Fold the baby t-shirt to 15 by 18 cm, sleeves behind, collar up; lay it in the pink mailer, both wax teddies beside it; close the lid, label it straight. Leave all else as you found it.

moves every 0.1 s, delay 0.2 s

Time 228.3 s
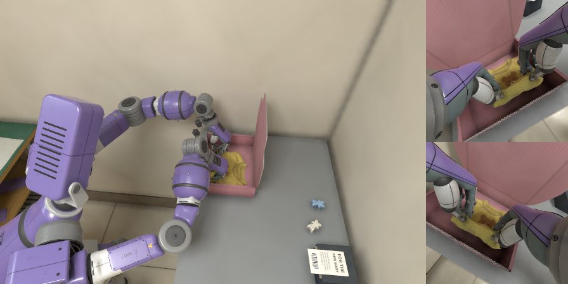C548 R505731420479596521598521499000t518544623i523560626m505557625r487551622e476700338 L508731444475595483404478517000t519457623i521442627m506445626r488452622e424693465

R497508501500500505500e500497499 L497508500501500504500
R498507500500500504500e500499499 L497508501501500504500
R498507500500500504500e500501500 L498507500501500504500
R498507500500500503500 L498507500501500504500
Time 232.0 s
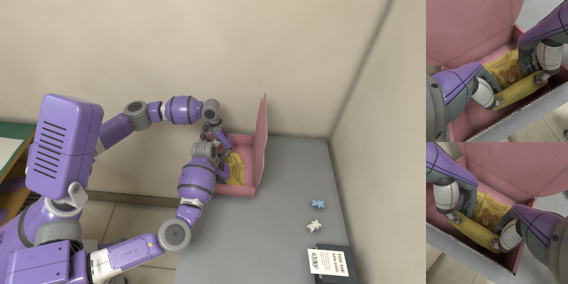C548 R505738420467592521594534499015t514531624i521560625m504561625r487561622e476700339 L508738444463592486408466517013t514468624i521440625m504440625r488439621e430694460

R501495500500500498500t500497500i500503500m500503500r500504500 L502495500500500498500t500504500i500496500m500496500r500496500
R501493499500500497500t500499500i500501500m500501500r500502500 L501493500499500497500t500501500i500499500m500499500r500499500
R502490499500500496500t500497500i500503500m500503500r500503500 L501490501499500496500t500504500i500497500m500496500r500497500
R503487499500500495500t500499500i500501500m500501500r500501500 L502487501499500495500t500501500i500499500m500499500r500499500
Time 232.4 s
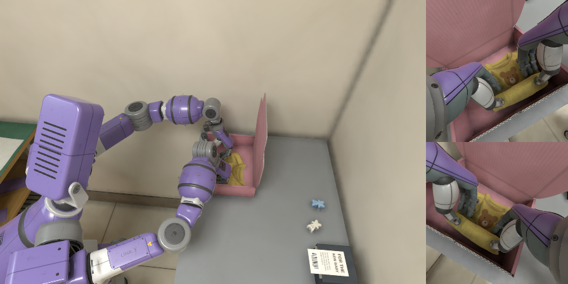C548 R506737420468592521594533499020t515529624i521564625m504564625r487565622e476699339 L509736444464592486407467517019t515470624i521436625m504436625r488435621e431694459

R502485499500500495500t500497500i500503500m500503500r500502500 L502485500499500495500t500503500i500497500m500497500r500497500
R501484499500500495500t500499500i500501500m500501500r500501500 L501484501499500496500t500501500i500499500m500499500r500499500e496492503
R500483499500500495500t500497500i500502500m500502500r500502500 L500483501499500495500t500503500i500497500m500498500r500497500e494491505
R499482498500500493500t500499500 L499482501499500493500t500501500i500499500r500499500
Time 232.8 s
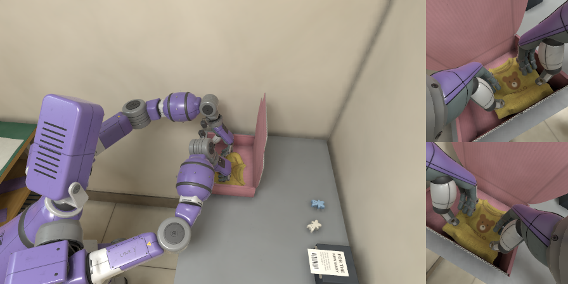C548 R507732420474594521596526499025t515527624i521567625m504567625r487568622e477697338 L510731444471594484405473517025t515473624i521433625m504433625r488433621e429693461

R498480498500500492500t500497500i500502500m500502500r500502500 L499480502499500492500t500503500i500498500m500498500r500498500
R498478497500500492500t500499500 L499478502498500492500t500501500
R498478497500500492500t500497500i500502500m500502500r500502500 L499478502498500492500t500503500i500498500m500498500r500498500
R498476496500500492500t500499500 L499476502498500492500t500501500
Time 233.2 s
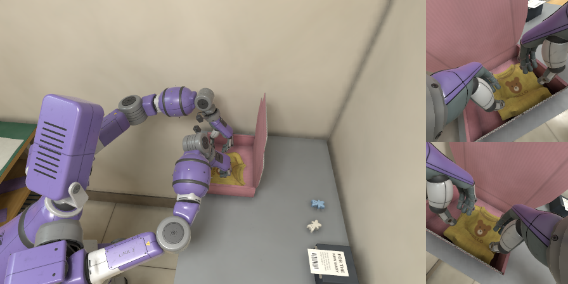C548 R507724419484596521599517499029t515525624i521569625m504569625r487570622e477693337 L510723445480596483403483518029t515475624i521431625m504431625r487431621e425690464

R498474496499500492500t500497500i500502500m500502500r500502500 L499474502499500492500t500502500i500498500m500498500r500498500
R499473495499500492500i500502500m500502500e499483496 L499474502499500492500i500498500m500498500
R498482497500500494500e499486496 L499481502499500494500
R499493499e500494498
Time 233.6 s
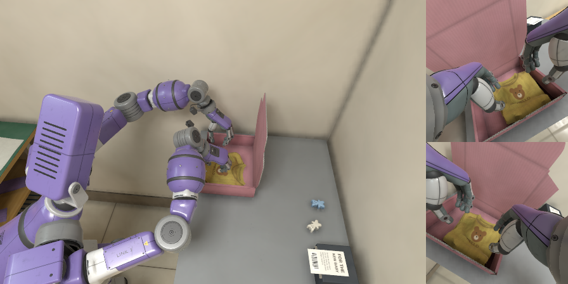C548 R507713417496598521600505499033t515523624i521571625m504571625r487572622e477687335 L510713445491598481402495518033t515477624i521429625m504429625r487428621e421688467

R500499500 Le500500500
hold
hold
hold
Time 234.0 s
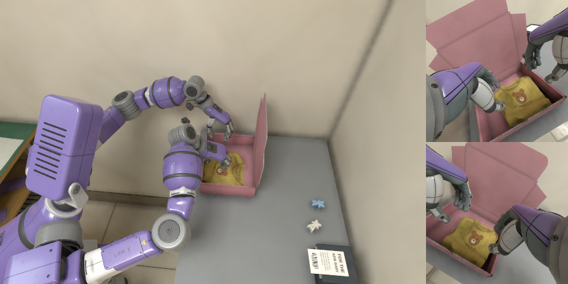C548 R507709416501598521600500499037t515521624i521572625m504572625r487572622e477684334 L510709446496598480402500518035t515478624i521428625m504428625r487428621e419688468

hold
hold
hold
L501500500
